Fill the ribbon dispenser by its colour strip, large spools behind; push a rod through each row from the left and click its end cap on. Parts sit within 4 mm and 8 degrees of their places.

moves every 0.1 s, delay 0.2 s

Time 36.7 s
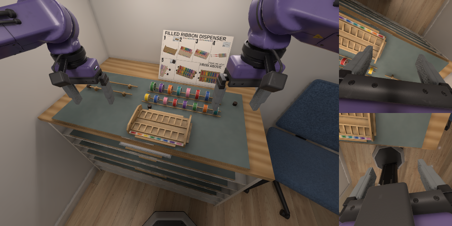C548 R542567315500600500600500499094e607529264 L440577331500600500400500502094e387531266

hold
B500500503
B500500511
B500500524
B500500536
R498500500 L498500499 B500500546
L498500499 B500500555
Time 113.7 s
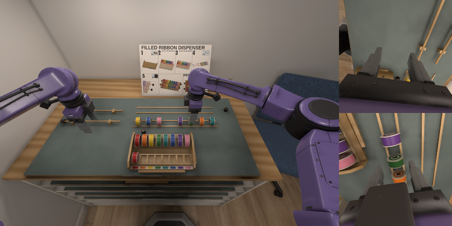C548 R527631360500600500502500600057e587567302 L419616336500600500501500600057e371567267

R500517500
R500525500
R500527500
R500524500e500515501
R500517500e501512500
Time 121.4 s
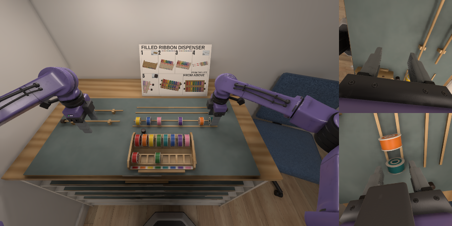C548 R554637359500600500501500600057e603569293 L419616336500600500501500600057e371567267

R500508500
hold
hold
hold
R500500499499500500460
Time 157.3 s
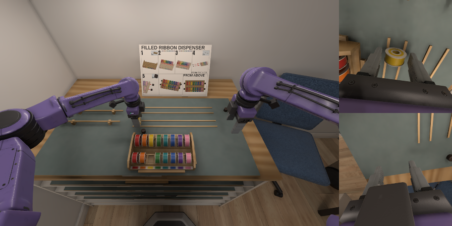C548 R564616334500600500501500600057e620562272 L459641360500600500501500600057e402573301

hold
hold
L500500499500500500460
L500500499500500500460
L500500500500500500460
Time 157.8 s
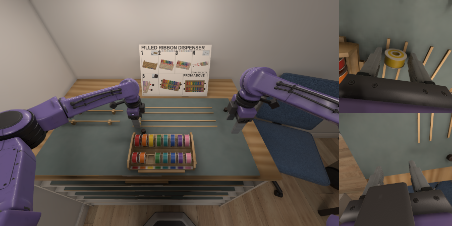C548 R564616334500600500501500600057e620562272 L459642361500600500501500600057e402573301

L500500500500500500490
L500491500500500500490
L500476500500500500490
L500464500
L500461499e499483498
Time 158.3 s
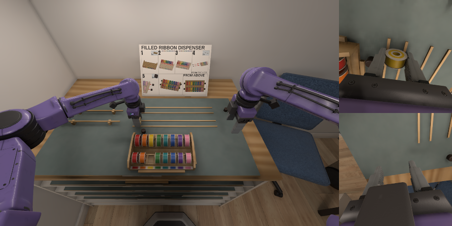C548 R564616334500600500501500600057e620562272 L459641360500600500501500600042e402573301

L500469499e499488498
L500481500
hold
hold
hold
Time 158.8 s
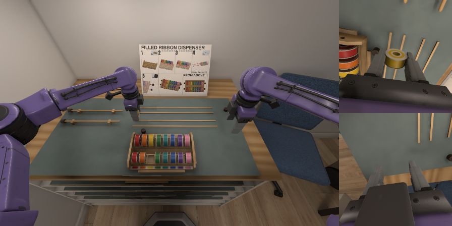C548 R564615334500600500501500600057e620562272 L459629360500600500501500600042e401567300

hold
L504487490
L508475479
L515472462
L521477449e488483489
L525487439e487489489
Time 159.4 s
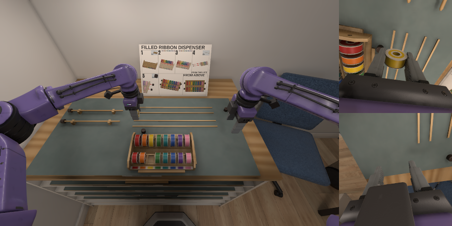C548 R564615334500600499501501600057e620562272 L461624357500600500501500600042e400565299

L527494434
L527499432
L528500431e498488495
L528502431e502490498
L526507434e505493501
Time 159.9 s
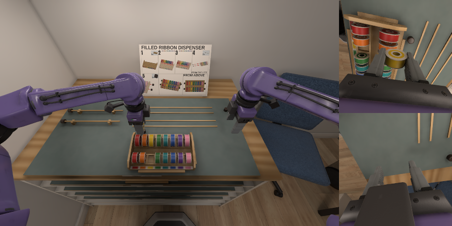C548 R564616334500600499501501600057e620562272 L471620332500600501501499600042e396559295

L520526450e507504506
L512544468e508518510
L506551484
L502544494
L500532497
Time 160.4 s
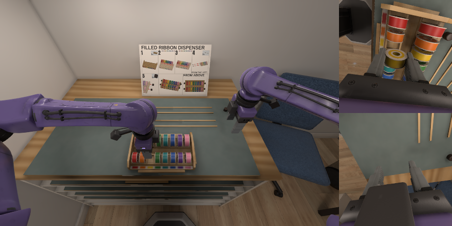C548 R564615334500600500501500600057e620562273 L479628311499600500501500600042e397558296

L500522499
L500513499
hold
hold
hold
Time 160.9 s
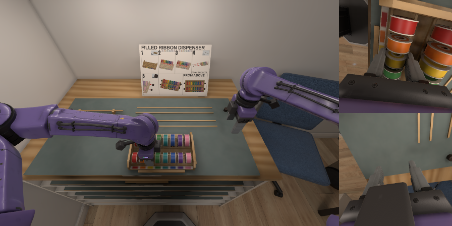C548 R564615334500600500501500600057e620562272 L479640310500600500501500600042e398565298

L500501500500500500512
hold
hold
hold
L500496500
L500481500e498492497
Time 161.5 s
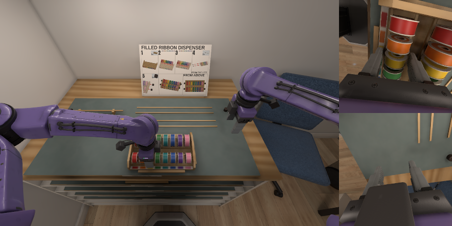C548 R564616334500600500501500600057e620562272 L479640310500600500501500600054e398565298

L499464502500501500500e496484494
L497455508500505500500e496482493
L495457515500511500488
L493469520500520500500
L492482522500527501500
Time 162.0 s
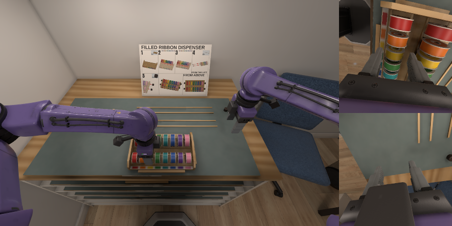C548 R564615334500600500501500600057e620562272 L479631311500600500503500600054e397561296

L491492525500532501500
L491497528500533500500e498515502
L490499530500534500500e497517502
L489500531500534500500e498516502
L488500531501534500500e501515503
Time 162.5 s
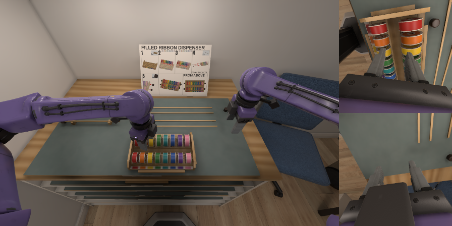C548 R564616334500600500501500600057e620562272 L476623320500600500538500592042e396561296

L489500531501534500500e501515503
L489500531501535500500e503515504
L489501531500535500500e502514503
L490501529500535500500e504513504
L491503526501534500500e504515504
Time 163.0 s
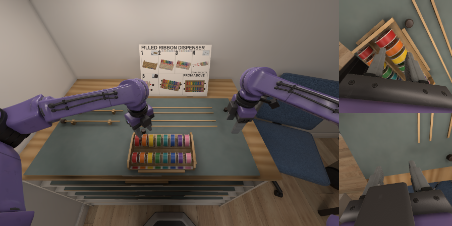C548 R564616334500600500501500600057e620562272 L472623333500600500577500564042e396568297

L491510525501530500500
L492518524501525500500
L493529519501517500500
L496534511
L498527505
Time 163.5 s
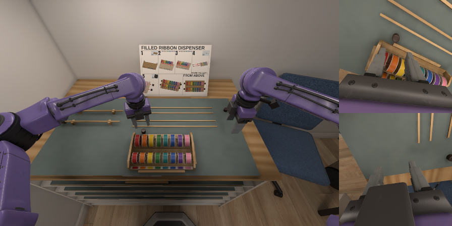C548 R564616334500600500501500600057e620562273 L468626344500600500597500523042e398574298

hold
hold
hold
hold
L499511500
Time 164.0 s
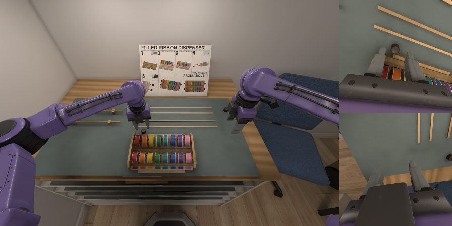C548 R564616334500600500501500600057e620562272 L467635347500600500599500515042e398579299

L499520499e500513499
L499525499499499500500
L499523499
L500518500
L500513500
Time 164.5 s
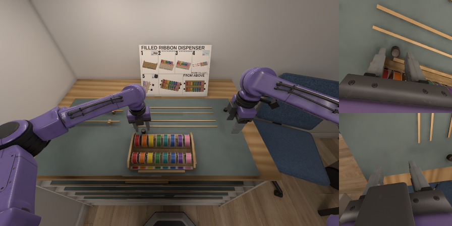C548 R564616334500600500501500600057e620562272 L467640347500600500599500516042e398582298

hold
L500503500
hold
hold
L500500499500500500460
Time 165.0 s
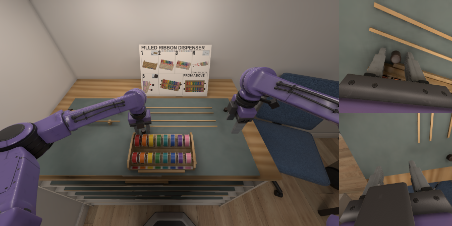C548 R564616334500600500501500600057e620562272 L467645347500600500599500516042e398584298

L500500499500500500460
L500500500500500500465
L500500500
L500498500
L500488500
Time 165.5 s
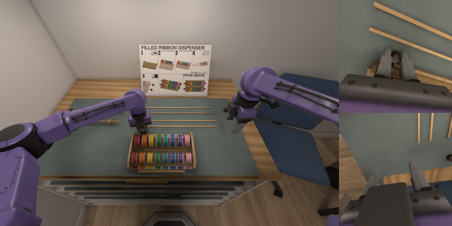C548 R564616334500600500501500600057e620562272 L467645347500600500599500516021e398584298

L500478500
L500472500e498488500
L500473499e500490501
L500481500
hold
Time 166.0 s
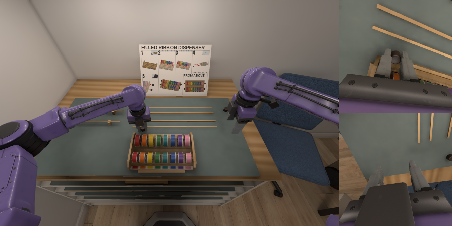C548 R564616334500600500501500600057e620562272 L467639347500600500599500516021e398581298

hold
L500499500
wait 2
L506500513500503500500
L513500527500506500500
L521500541500509500500
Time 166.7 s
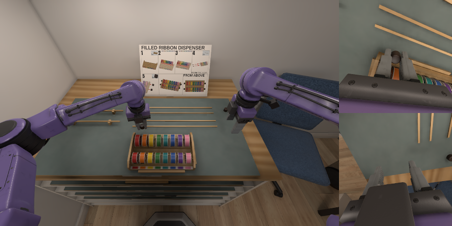C548 R564616334500600500501500600057e620562272 L467635347500600500599500516021e398580298

L525501549501510500500e546504521
L526506552501511500500e552509519
L524514549502510500500e555513517
L518521536502508500500
L511524522
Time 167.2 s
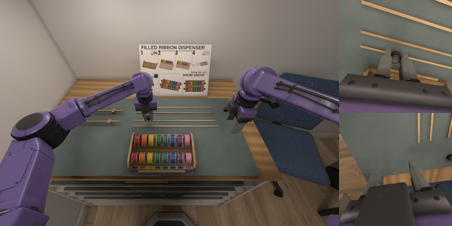C548 R564615334500600500501500600057e620562272 L474635362500600499600500505021e413580305

L504522510
L501516504
L500510501500500500500
hold
hold
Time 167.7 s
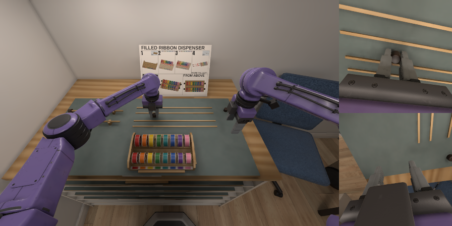C548 R564616334500600500501500600057e620562272 L479644372500600500600500498021e425585308

hold
hold
L500500500500500500516
hold
L500500500
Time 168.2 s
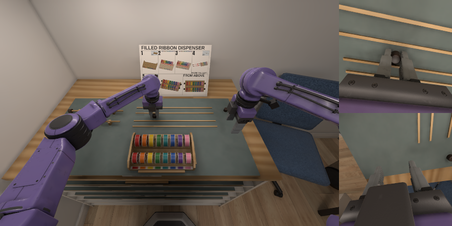C548 R564616334500600500501500600057e620562272 L479645372500600500600500498021e425586308

hold
R501501502501500499485 L499497500
R506506515501498493500 L498481499
R512512532502495485500 L495464499500499500500e492485500
R518518550503493477500 L482459498501494499500
R522522561504491472500 L466464497502487498500
